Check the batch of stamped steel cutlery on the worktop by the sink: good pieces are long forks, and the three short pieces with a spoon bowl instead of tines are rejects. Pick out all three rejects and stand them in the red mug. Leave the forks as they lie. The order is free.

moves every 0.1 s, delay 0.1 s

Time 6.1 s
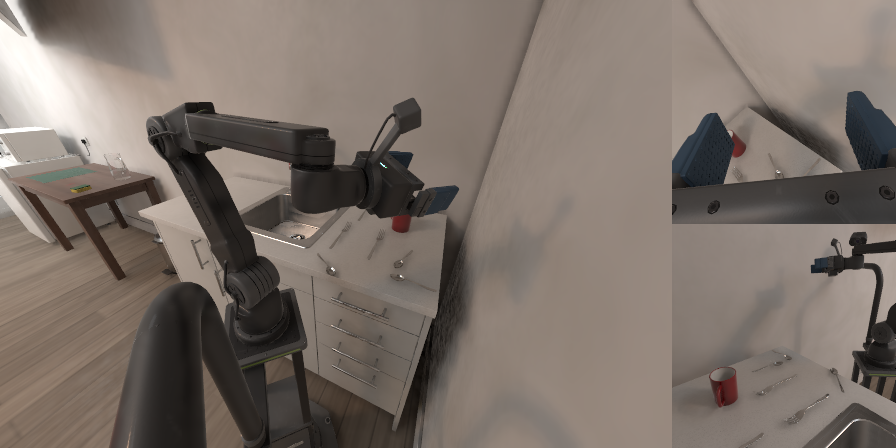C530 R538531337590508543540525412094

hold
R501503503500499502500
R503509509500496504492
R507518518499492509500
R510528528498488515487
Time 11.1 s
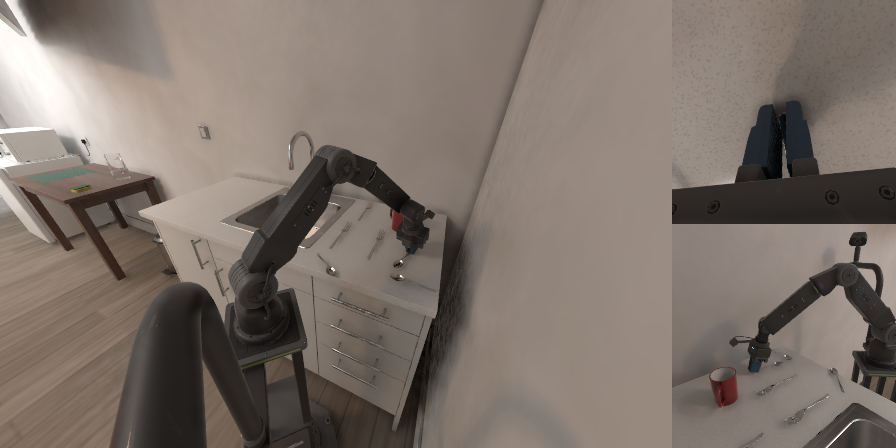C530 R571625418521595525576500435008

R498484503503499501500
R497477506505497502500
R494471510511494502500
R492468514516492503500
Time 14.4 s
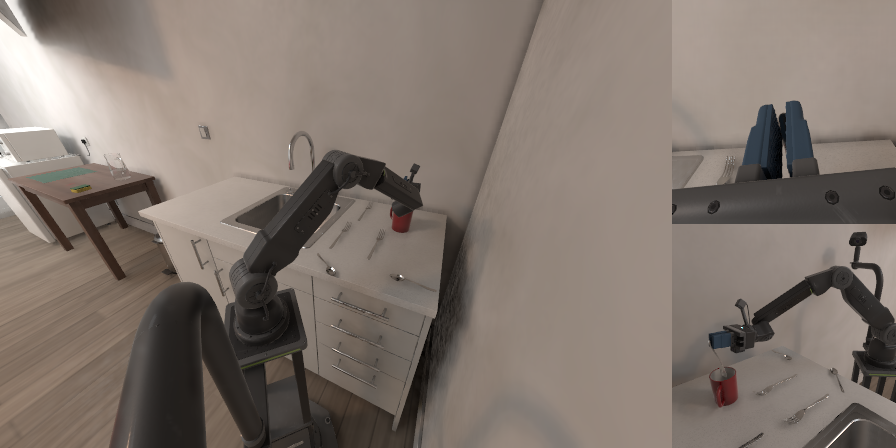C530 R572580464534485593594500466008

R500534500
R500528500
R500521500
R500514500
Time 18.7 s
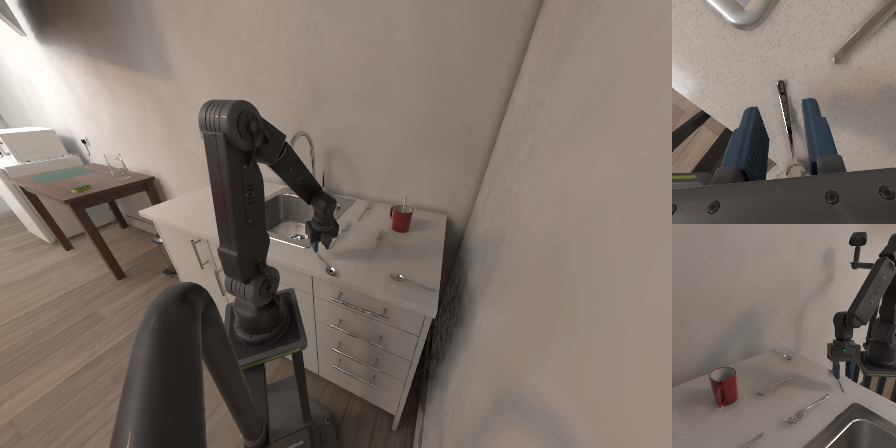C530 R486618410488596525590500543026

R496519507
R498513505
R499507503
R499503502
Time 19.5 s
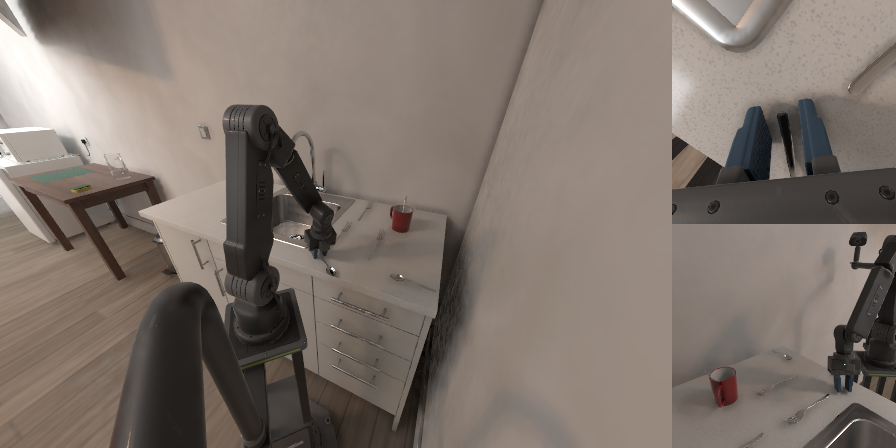C530 R485626413488596525590500544025

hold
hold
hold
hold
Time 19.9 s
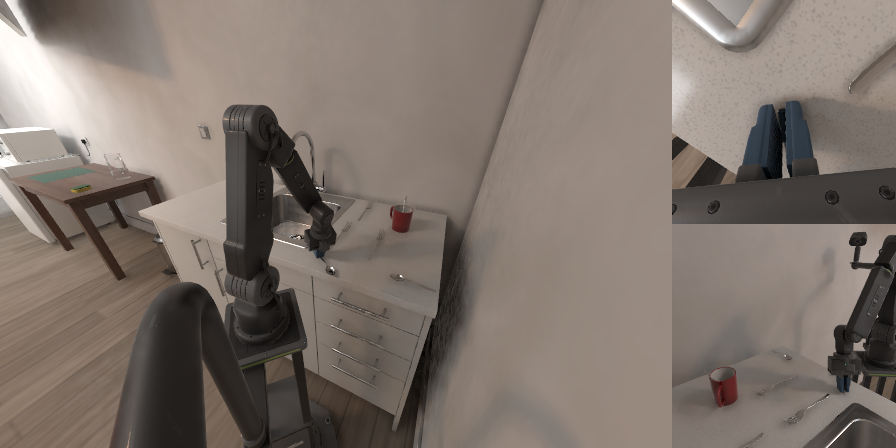C530 R485626412488596525590500544008

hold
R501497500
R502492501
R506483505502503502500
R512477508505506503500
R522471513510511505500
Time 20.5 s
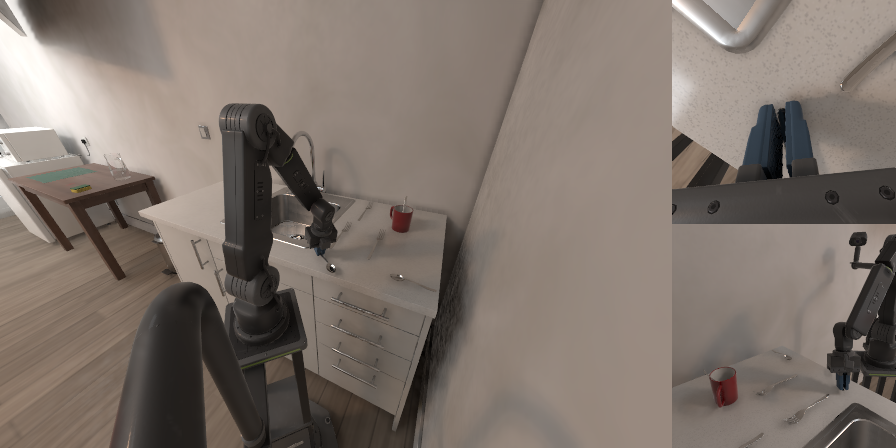C530 R488620414487595529592500540009

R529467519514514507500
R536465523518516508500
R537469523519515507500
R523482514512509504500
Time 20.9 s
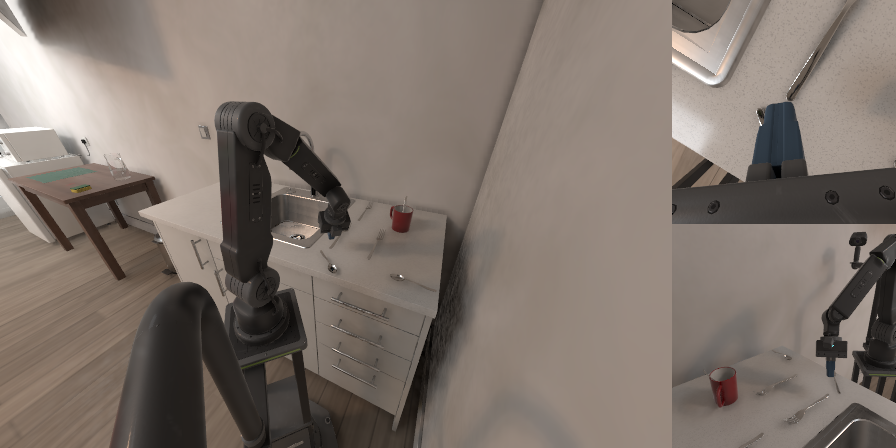C530 R500607422486585551598503521000

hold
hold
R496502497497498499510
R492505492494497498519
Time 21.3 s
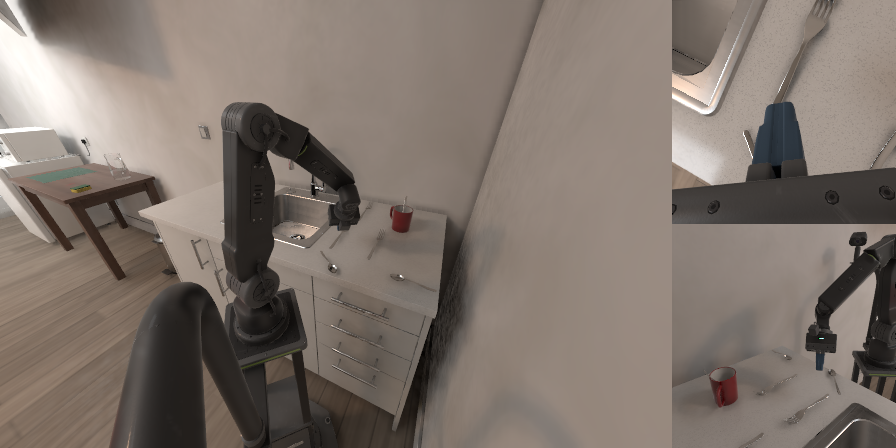C530 R503604424487582556598504517000

R484510486490494497500
R479514481486491496533
R477515479485489494500
R477514480486488493534
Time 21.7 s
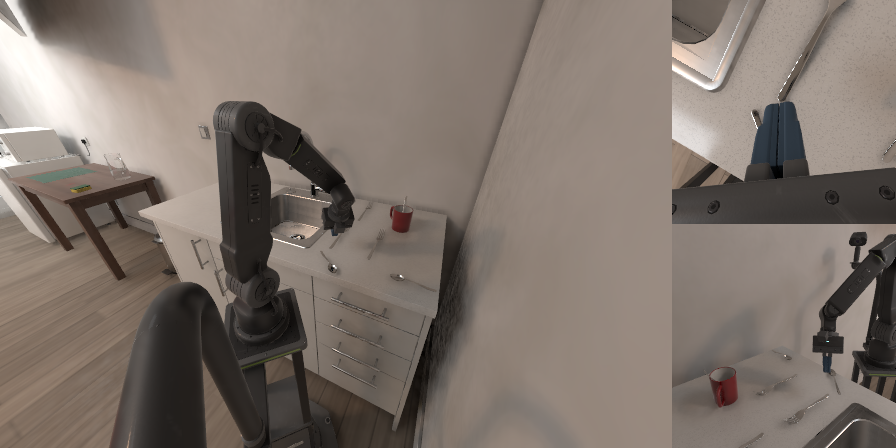C530 R495609417487591538596502529013

R482511484489490494500
R489507490492494496500
R495503495496497498500
hold
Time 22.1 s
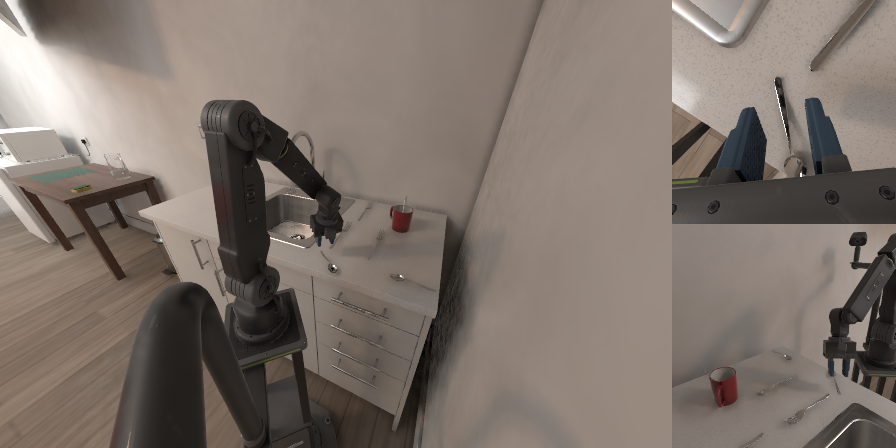C530 R490613412489596526592500538038

hold
hold
R499505502500500500497
R498510504
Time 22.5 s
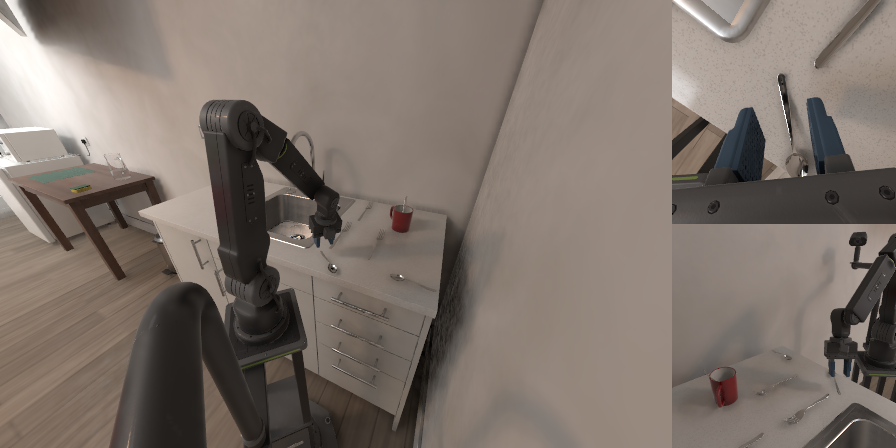C530 R490614412489596525592500539038

R497517506
R496522508
R496523508500500501489
R497519507
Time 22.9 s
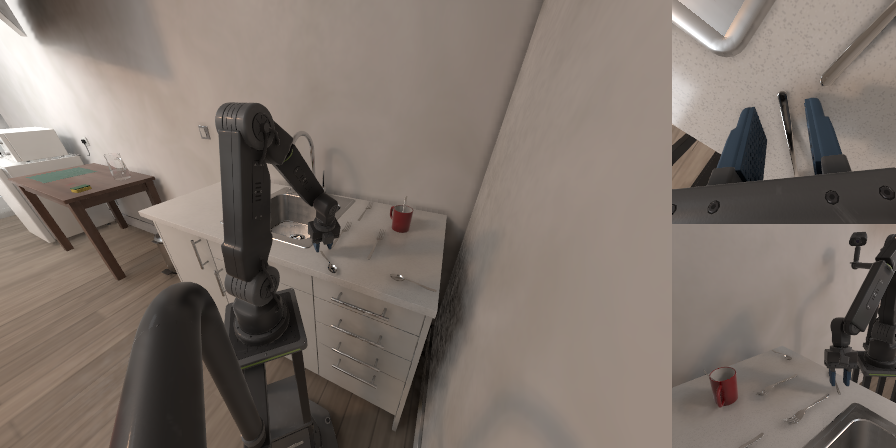C530 R488623415489596525592501539026

R498513505
R499508504
hold
hold
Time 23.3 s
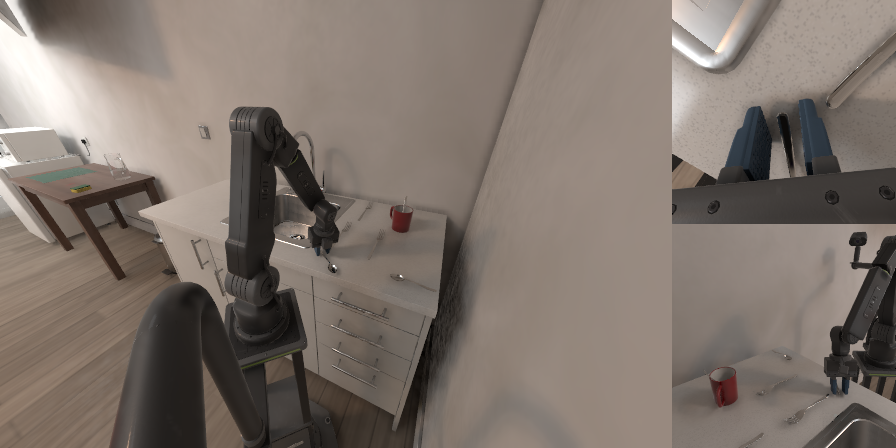C530 R487626417489596525592501539026

R500501500500500500474
hold
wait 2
R499501500500500500500
hold
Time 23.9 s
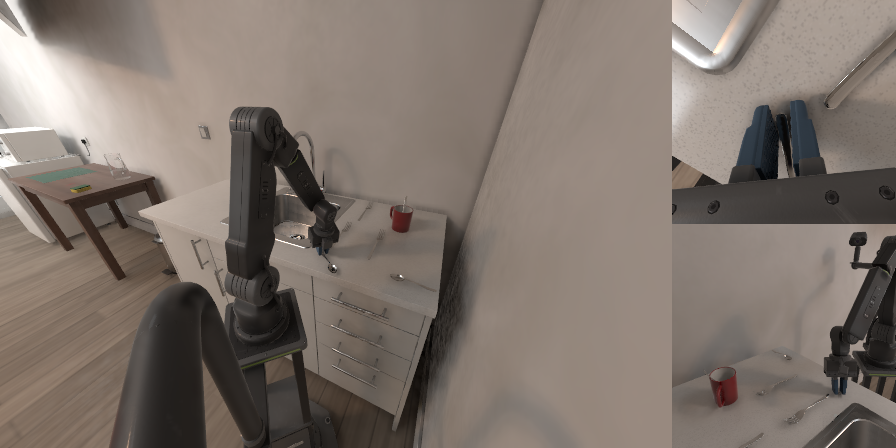C530 R488626417489596525592500539008

hold
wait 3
R500497500
R501492500501501501500
R506484503503503501500
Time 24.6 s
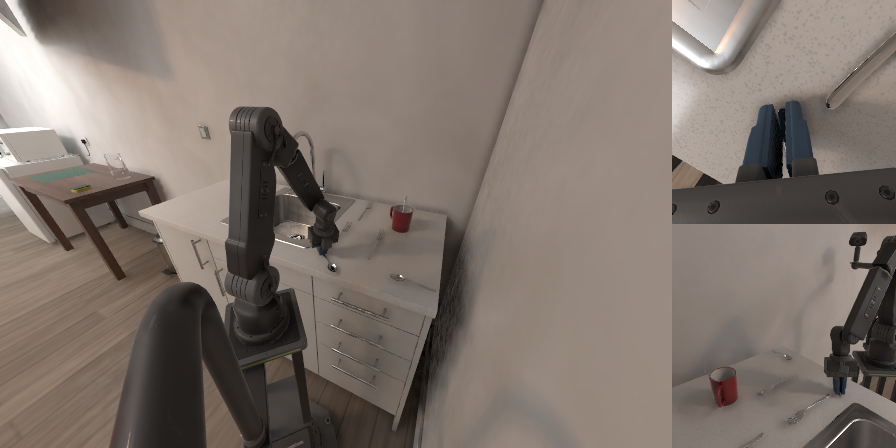C530 R487625417489596525592500539008

R512477507505505502500
R520471512509509505500
R528467517513512507500
R535466521518514508500
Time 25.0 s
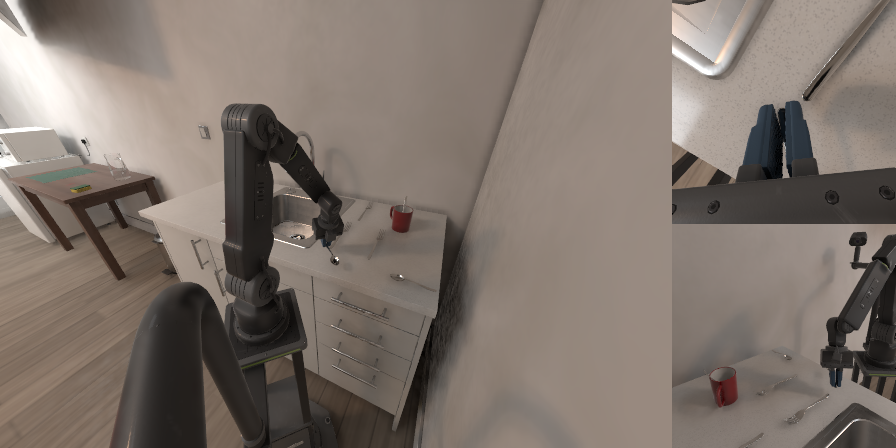C530 R494615421487592537596502529008

R539465523521515507500
R541465524523514506500
R542464524524513505500
R542464523525511503500
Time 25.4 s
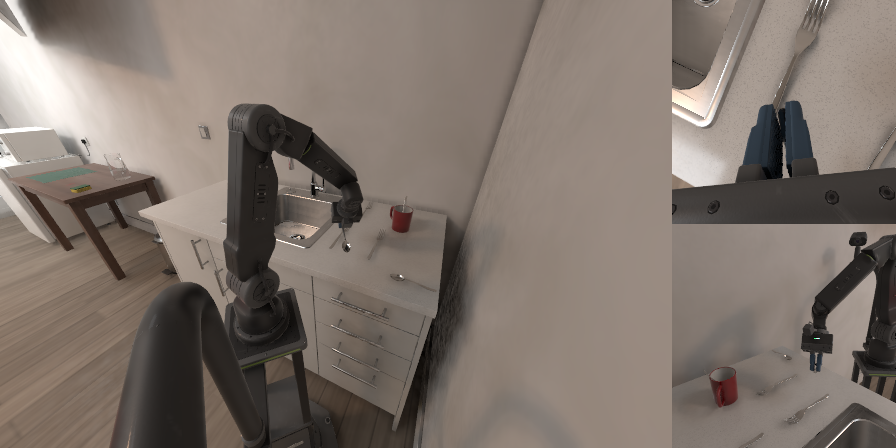C530 R511599431489574566599506509008

R542463523525510501500
R543463523526509500500
R543463522526509498500
R542463521526509496500
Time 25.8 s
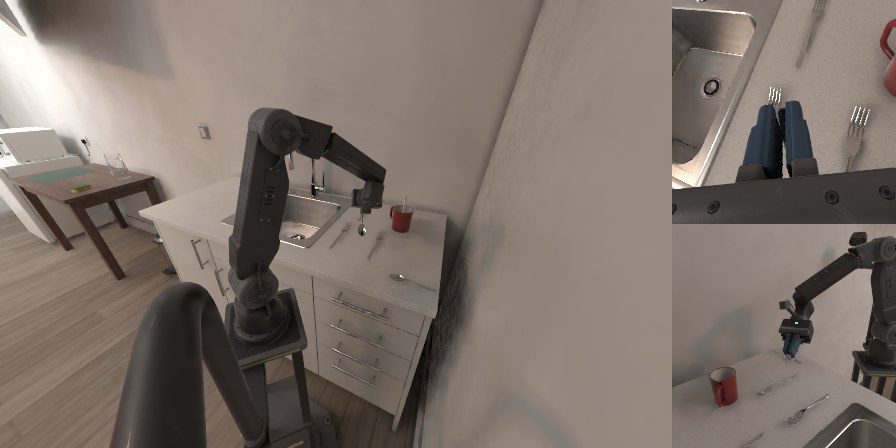C530 R532581442502540592600506496008

R541463521525509495500
R537467518522508495500
R531473515518507495500
R522481510513505496500
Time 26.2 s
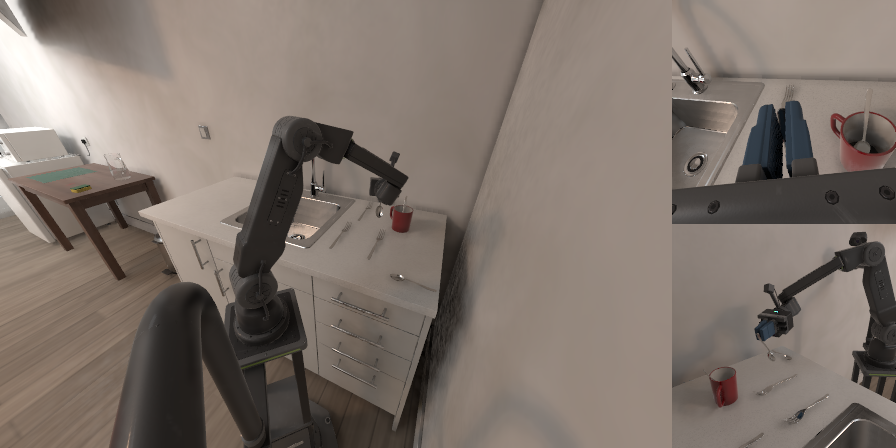C530 R548567449515508599599501485008

R513488506508503498500
R506495503504502499500
hold
hold
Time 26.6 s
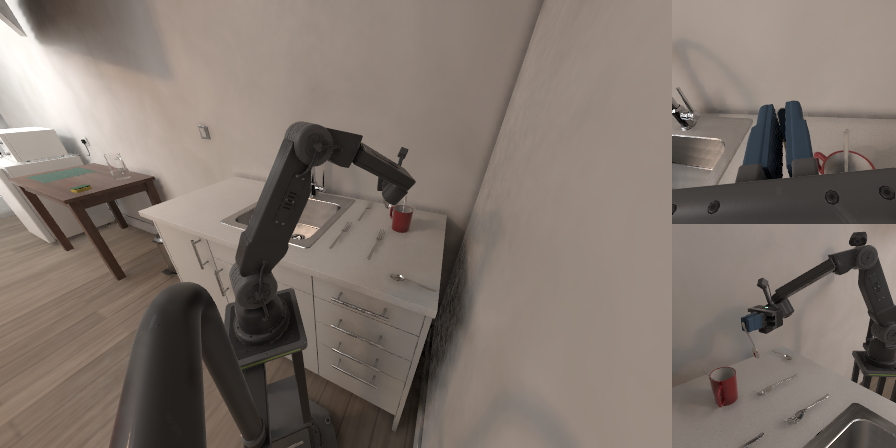C530 R552564451518500598598500482008

R499500500
hold
hold
R504501503
R510503508
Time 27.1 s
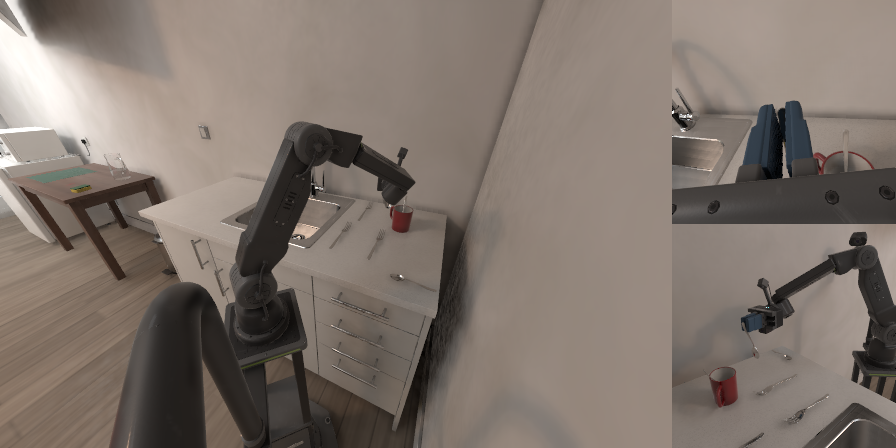C530 R552564451518500598598500482008

R518507513500499501500
R525509517
R529510520
R530511521
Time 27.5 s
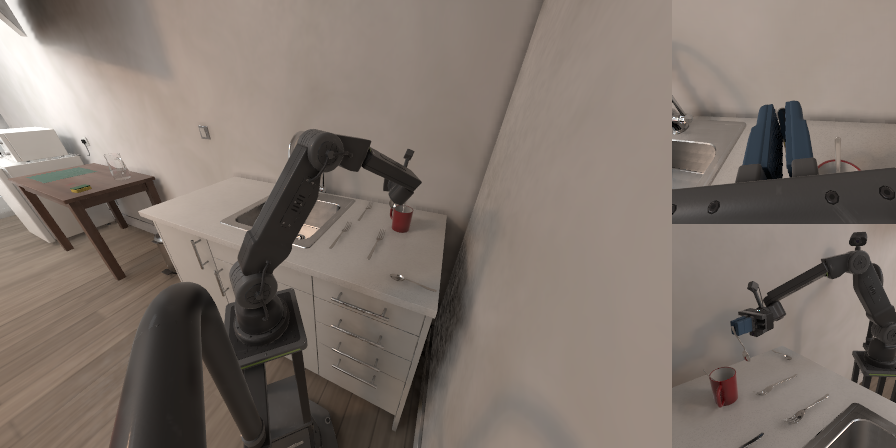C530 R561567457517500599599501483008

R526515519
R521520515
R513527509500500499500
R506534504
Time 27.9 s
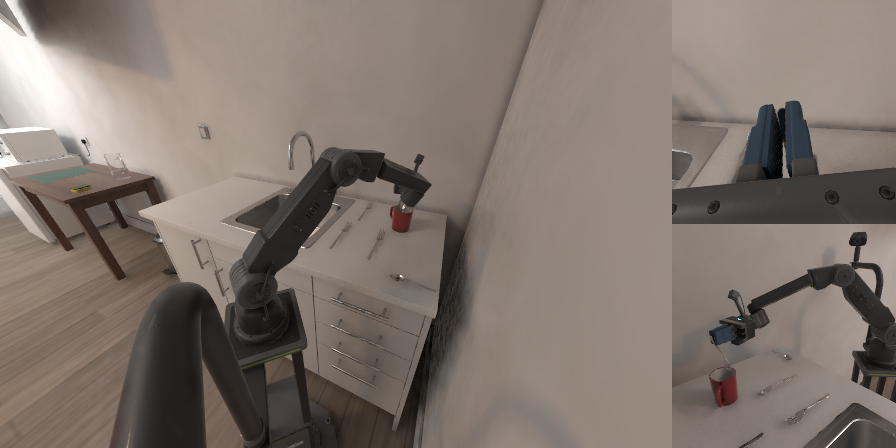C530 R571576465517500599599500483008

R502536501
R501535500
R500529499
R500522500
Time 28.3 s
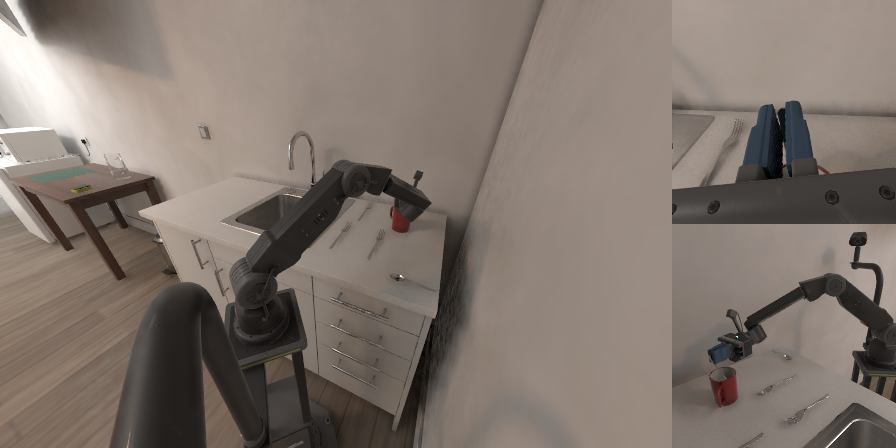C530 R572589465517500599599500483008

R500514500
R500507500500500500514
R500503500
hold
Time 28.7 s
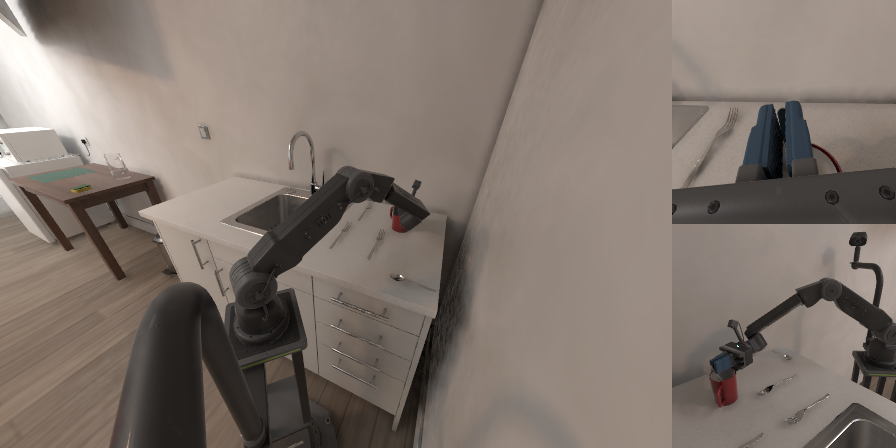C530 R572595465517500599599500483008

hold
hold
hold
hold
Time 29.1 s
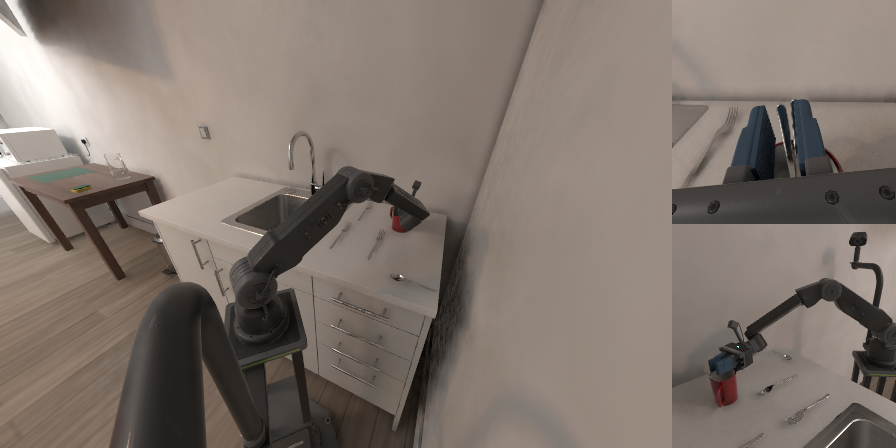C530 R572595465517500599599500483022

hold
R499498496
R498495491
R497490483499500498500
R497487475497500495505
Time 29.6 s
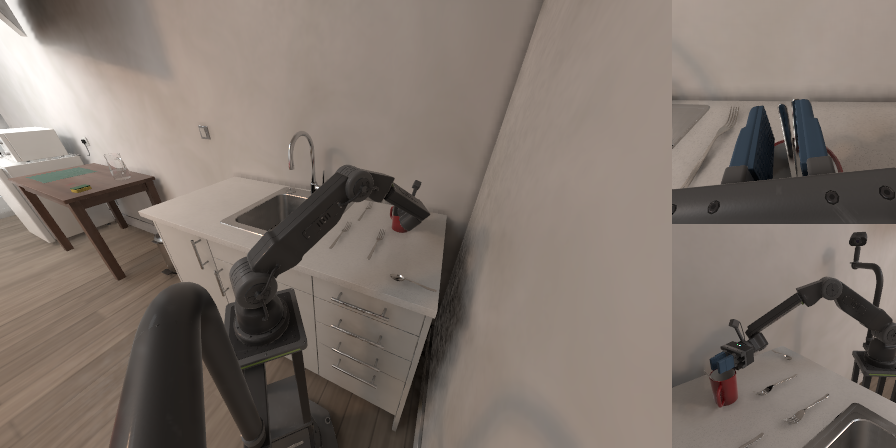C530 R571592462517500599599499483022

R496488468493499489500
R496490464489497481511
R497494461485495472500
R498499461481493466510
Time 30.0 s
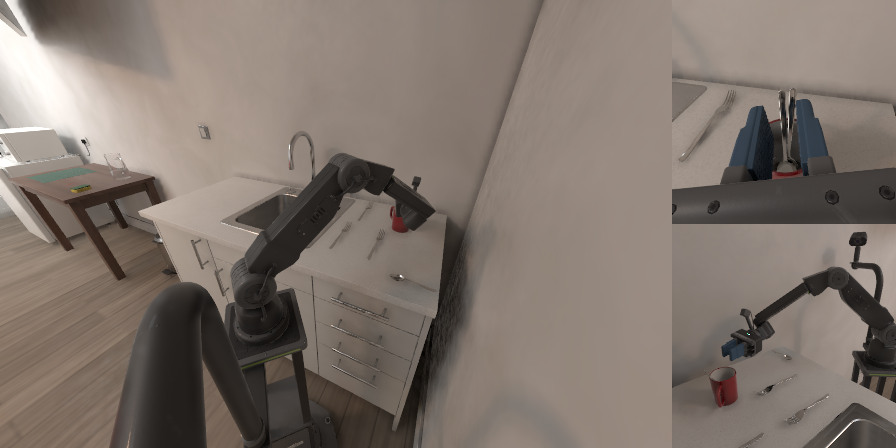C530 R570588448515509598596476487031

R498503462478490462500
R498504464477488461500
R499507468477486462500
R499509472478483463500
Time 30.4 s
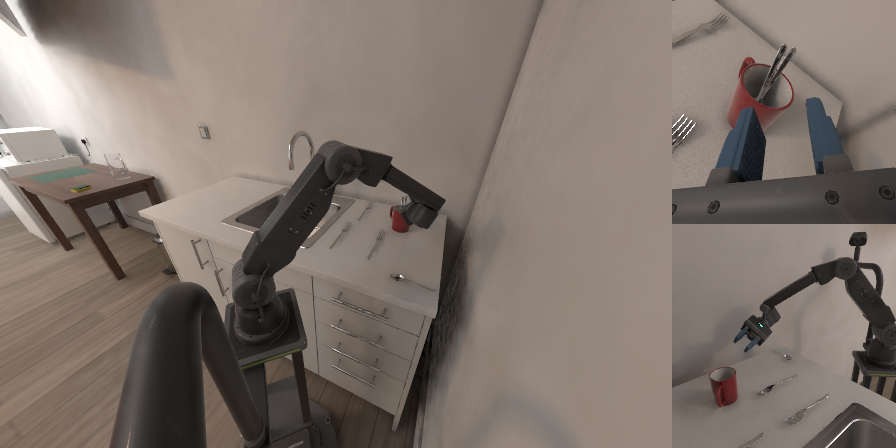C530 R569589432512532594568429516037

R499511474478481464500
R499511475478479465500
R499512475478477467500
R499512475478476468500
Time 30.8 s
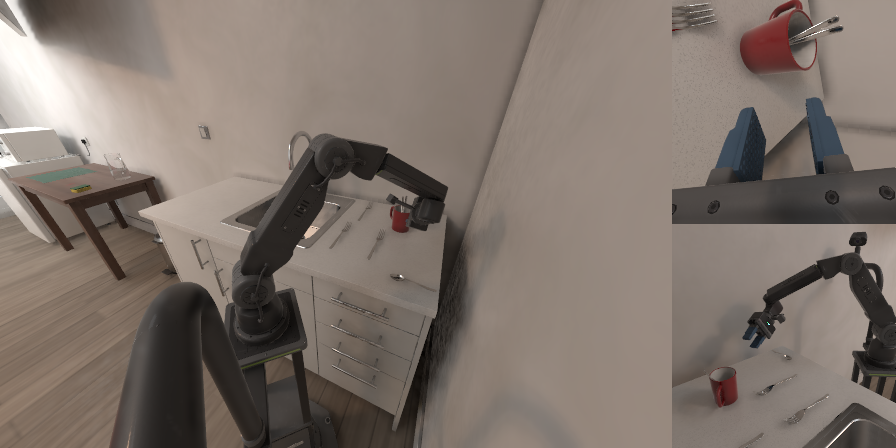C530 R568595419509559580507419558037

R500512476478474469500
R500511476478472471500
R499511475478471473500
R499511475477469474500
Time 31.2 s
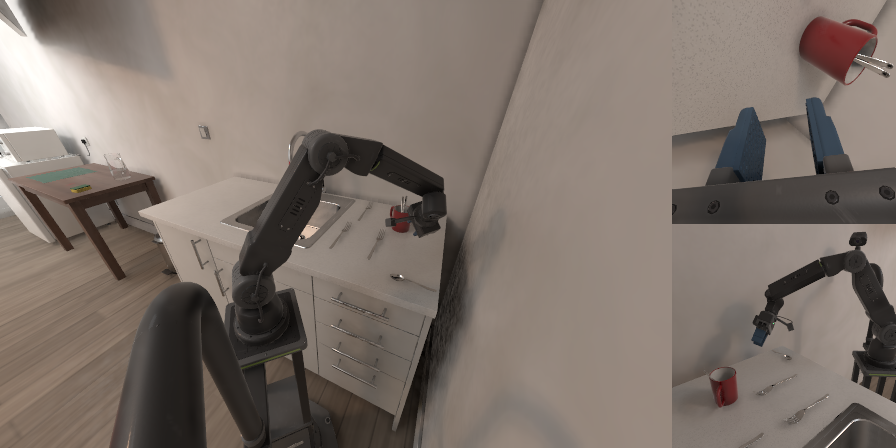C530 R568600408511578562449451570037

R499510475477467476500
R500510474477466478500
R500510474477465480500
R500510474477464482500
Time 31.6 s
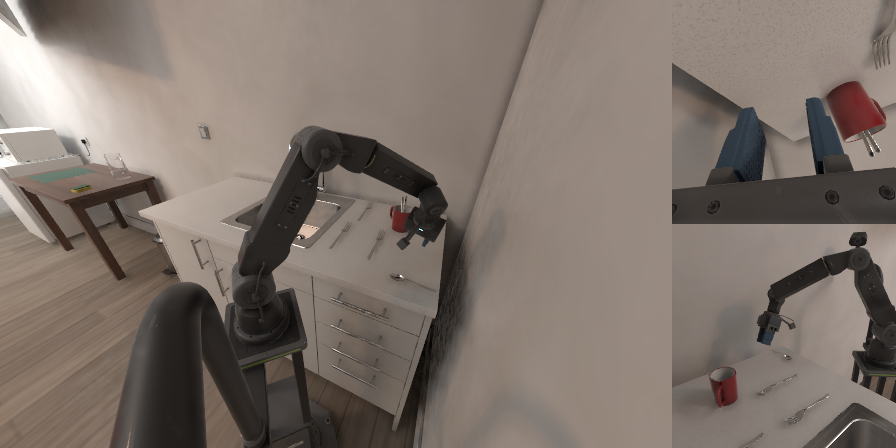C530 R568604397514591538409496541037

R500510474477463485500
R499509475476462487500
R499509475476462489500
R500509474476461491500
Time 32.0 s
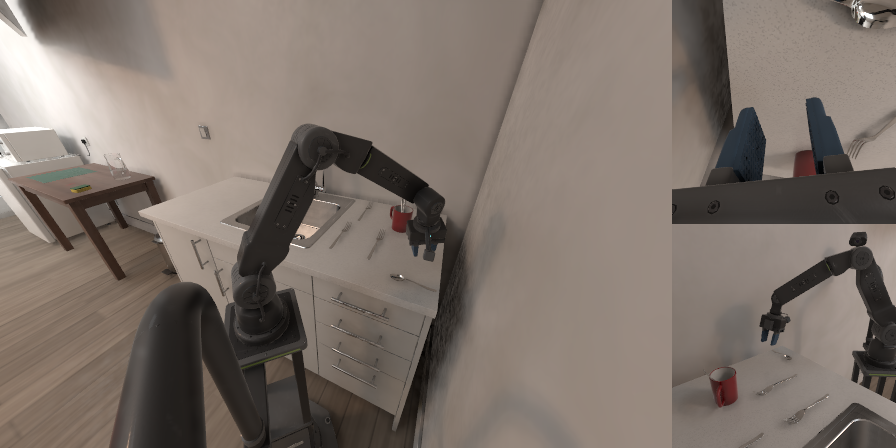C530 R568607388518597517402520490037

R500509474476460493500
R500508475477461495500
R500507478479465498500
R500506481482470499500
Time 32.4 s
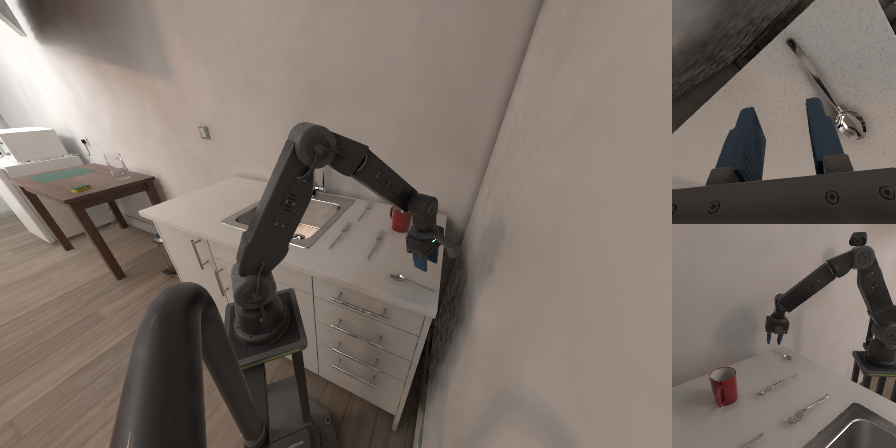C530 R568611376524597493432511427037

R500505486487479500500
R500502492492487500500
R500501496496494500500
hold
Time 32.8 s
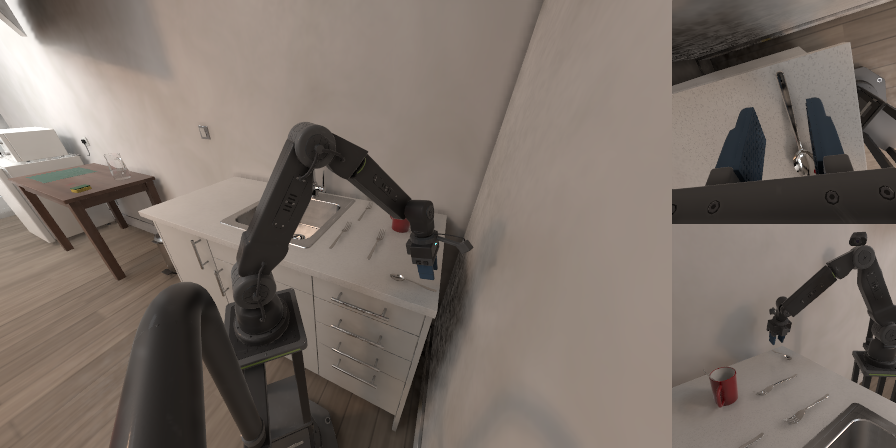C530 R568613371527595485451500413037

R500500500500500500500
hold
R500501500500500500497
R502504500500499500497
R504509499500498500500
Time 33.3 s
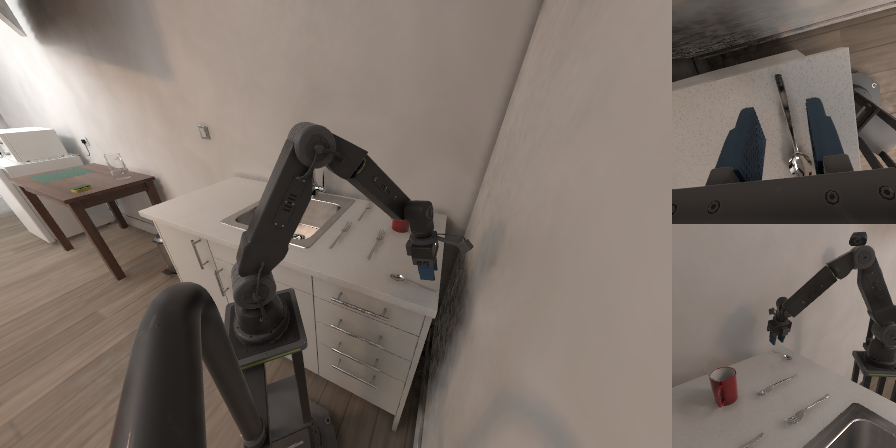C530 R568614371527595485452500412035

R507517498500496500494
R509523498500495500492
R510522498500496500500
R509519498500497500500
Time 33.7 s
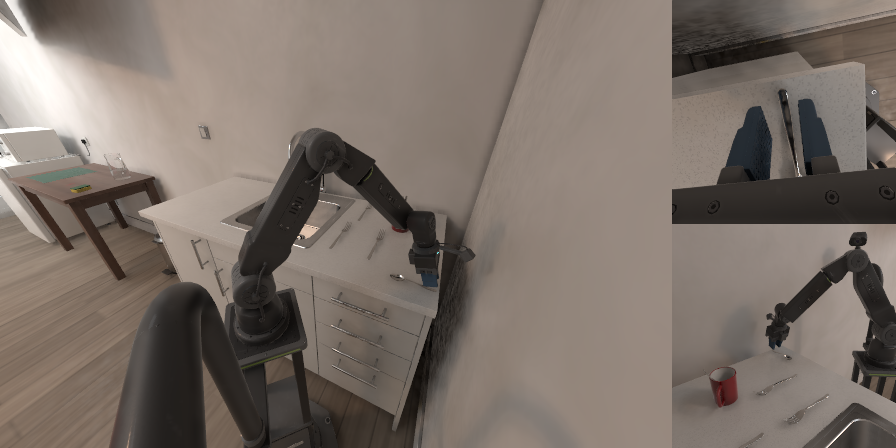C530 R571622370527595487457500410026

R506513498
R503508499
hold
R500501500
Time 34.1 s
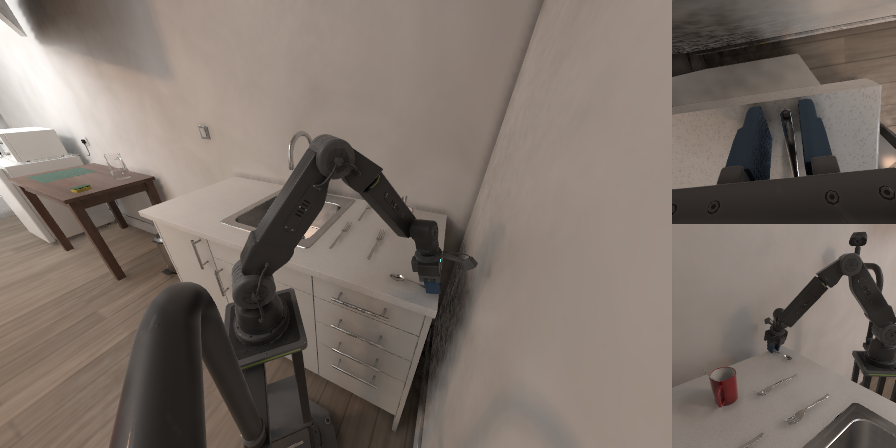C530 R573626370528595487458500409026

R500501500500500500474
hold
hold
hold
hold
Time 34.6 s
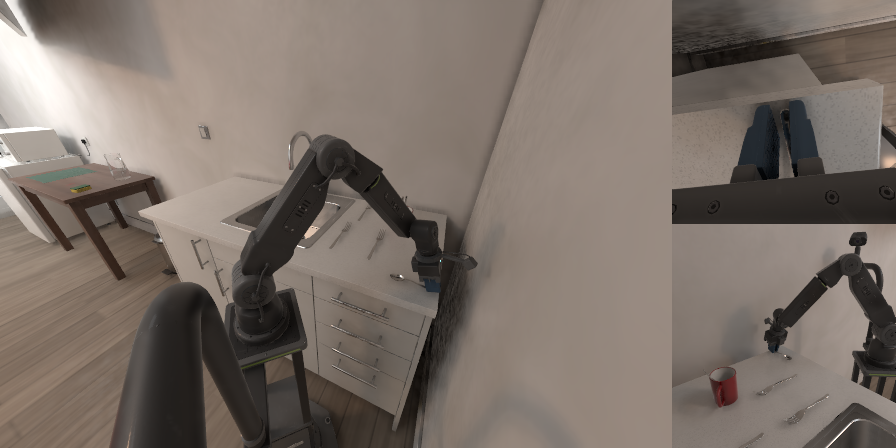C530 R573626370528595487458500409008

hold
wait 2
R500496500
R500490502499500499500
R501481509497497497500
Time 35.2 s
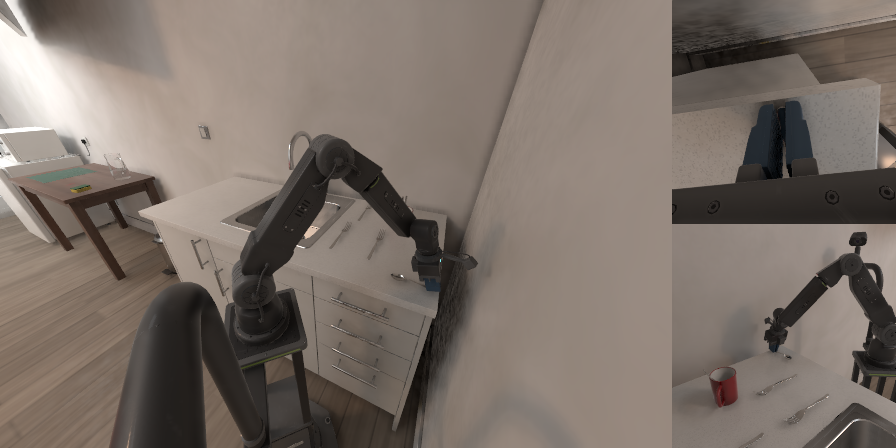C530 R573623371529595486459499409008

R501473518495494495500
R502466529492491490500
R503462539489488485500
R503461547488485480500
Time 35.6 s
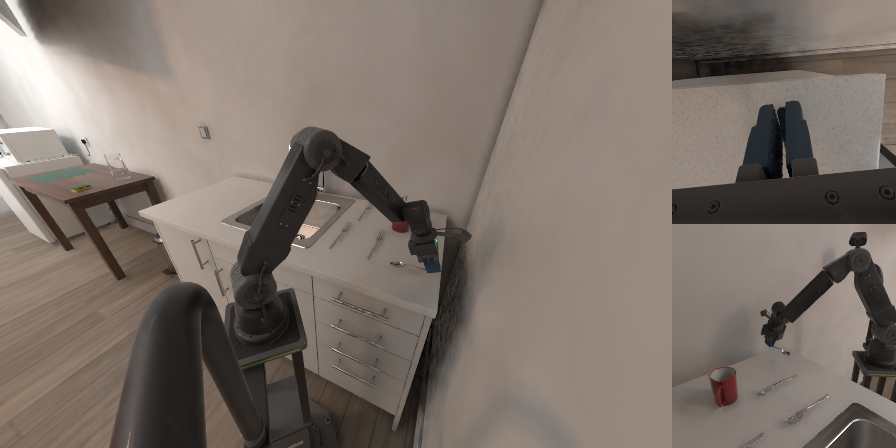C530 R574610382543588480470493405008

R504460553490484477500
R504459555493484475500
R504459556497484474500
R503459557500483474500
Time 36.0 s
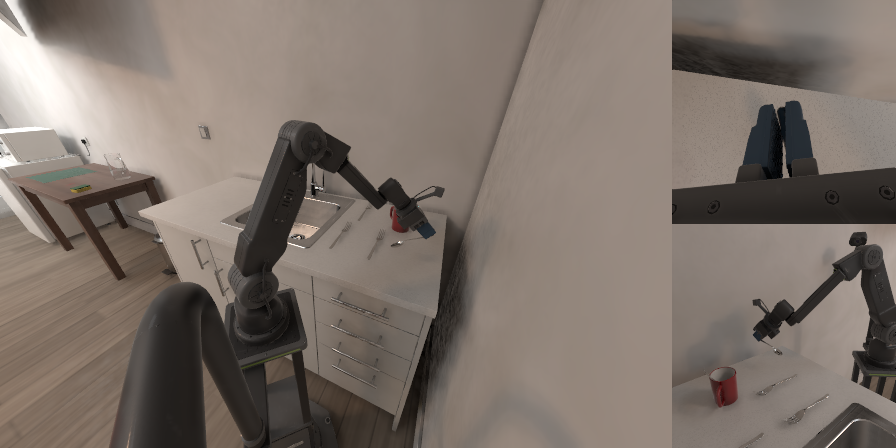C530 R576590409579560488492490401008

R502459557503483474500
R502459557505483475500
R502461558507482476500
R501468560508481478500
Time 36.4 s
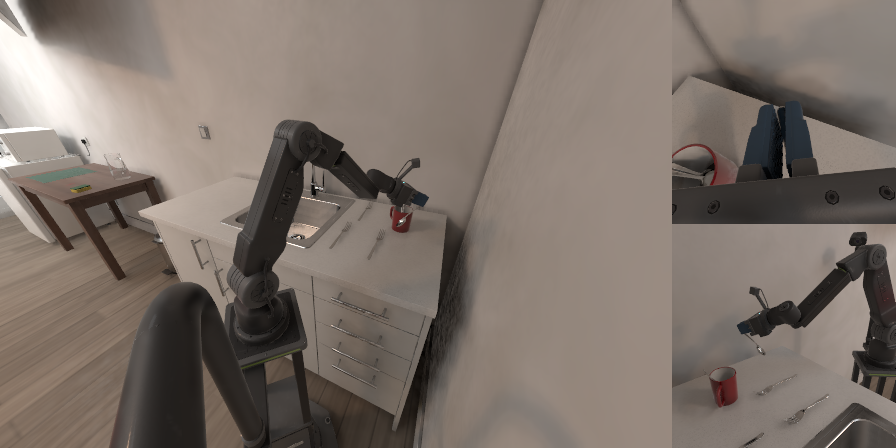C530 R576573434595527514515497401008

R500477560508481481500
R500487555506482485500
R500494548505485489500
R500499535504489493500
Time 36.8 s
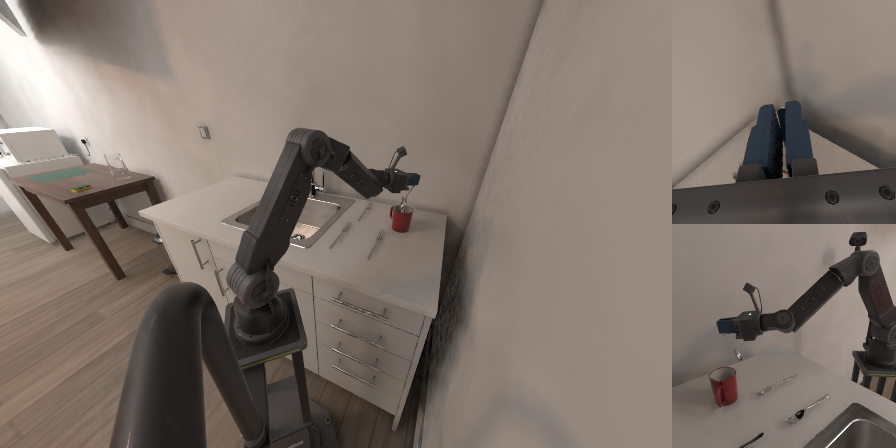C530 R576568454593507536536500407008

R500500522502493495500
R501500510
hold
R501500499500500500500
